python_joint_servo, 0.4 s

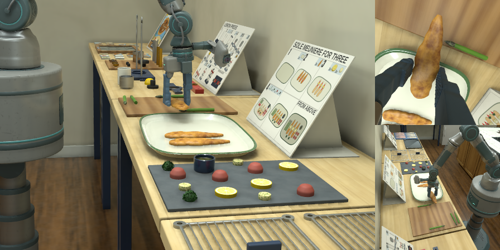R joints 14 40 111 4 24 72, 548 -122 63, 9 1 -100, 100 1 9, 50. Torso joints 261. Base. Camera 33 -1804 430, 29 93 -25, 96 -29 3
arm.servo_j([0.247, 0.703, 1.934, 0.076, 0.421, 1.249])
arm.gripper.move(0.050)
torso.move(0.261)
base.move(0.000, 0.000, 0.000)

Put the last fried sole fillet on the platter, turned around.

arm.servo_j([0.336, 0.708, 1.923, -0.039, 0.433, 1.819])
arm.gripper.move(0.041)
